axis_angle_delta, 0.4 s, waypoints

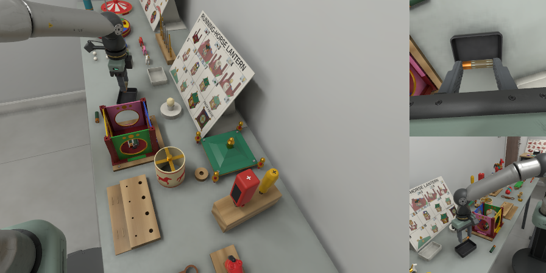R 562 -357 88, 0 0 -100, 96 -28 0, 47. Base. Camera -187 -355 684, 55 -27 -79, -35 -93 8

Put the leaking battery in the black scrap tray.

position: 0.0 0.0 -2.3; gripper: 3.8
